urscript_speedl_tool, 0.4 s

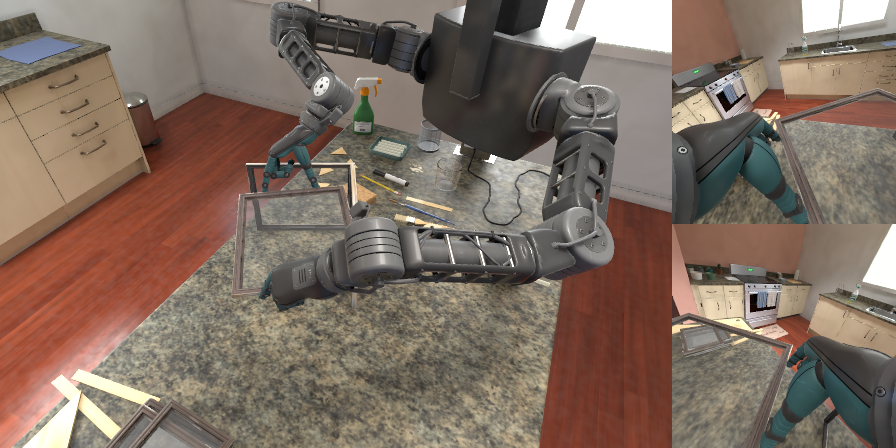R -104 558 741, 3 92 -38, -99 -1 -11, 71, tips 14 -13 122, 15 101 124, 6 44 75, -10 40 67. L -66 559 448, -5 92 39, 99 0 13, 72, tips 14 12 123, 15 -106 124, 6 -44 75, -10 -41 66. Base. Camera 834, 0 67 74, 100 0 0

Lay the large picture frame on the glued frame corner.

speedl(in_tool([0.000, 0.000, 0.000, 0.00, 0.00, 0.00]), a=5) # right
rq_move(112) # right
set_thumb([0.003, 0.002, 0.001]) # right
set_index([0.000, -0.010, 0.003]) # right
set_middle([0.000, 0.000, 0.000]) # right
set_ring([0.000, 0.000, 0.000]) # right
speedl(in_tool([0.000, 0.000, 0.000, 0.00, 0.00, 0.00]), a=5) # left
rq_move(57) # left
set_thumb([0.000, 0.000, 0.000]) # left
set_index([0.000, 0.000, 0.000]) # left
set_middle([0.000, 0.000, 0.000]) # left
set_ring([0.000, 0.000, 0.000]) # left
set_base([-0.234, -0.103, -0.202])
